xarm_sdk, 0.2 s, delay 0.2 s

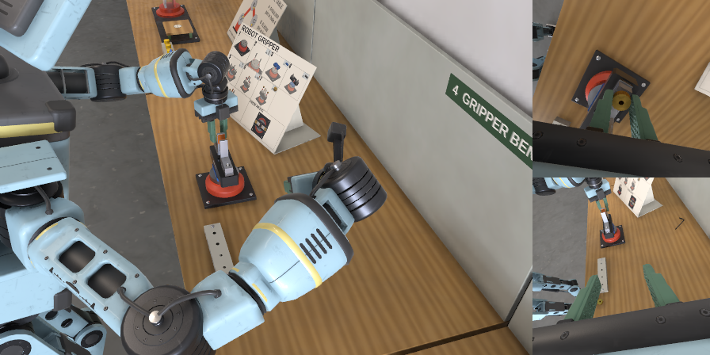R 461 -397 370, 24 77 -59, 95 -30 1, 60. L 555 118 146, 0 0 -100, 100 1 0, 24. Base. Camera 12 -927 938, 44 64 -63, 83 -56 1
right.set_servo_cartesian([461.1, -396.5, 369.9, 179.5, -54.2, 73.1])
right.set_gripper_position(462)
left.set_servo_cartesian([555.2, 118.2, 146.3, -179.9, 0.2, 90.6])
left.set_gripper_position(182)
base.move(0.0, 0.0, 0.0)

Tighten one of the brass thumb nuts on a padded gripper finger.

right.set_servo_cartesian([461.6, -396.5, 370.0, 179.5, -54.2, 73.1])
left.set_servo_cartesian([555.8, 119.0, 145.3, -179.8, 0.3, 39.3])
left.set_gripper_position(2)
base.move(0.2, 0.0, 0.0)
